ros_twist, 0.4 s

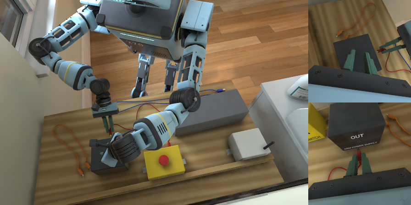R 559 -6 53, 63 36 -69, 50 -87 0, 12. L 667 55 135, 0 -61 -79, -100 1 0, 25. Base. Camera 791 357 869, -46 -23 -86, -35 93 -6

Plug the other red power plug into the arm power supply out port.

right_twist: {linear: {x: 0.025, y: 0.005, z: 0.004}, angular: {x: -0.01, y: 0.02, z: -0.01}}
right_gripper: {position: 0.000}
left_twist: {linear: {x: 0.001, y: -0.011, z: -0.035}, angular: {x: 0.00, y: 0.00, z: -0.03}}
left_gripper: {position: 0.025}
cmd_vel: {linear: {x: 0.000, y: 0.000}, angular: {z: 0.000}}
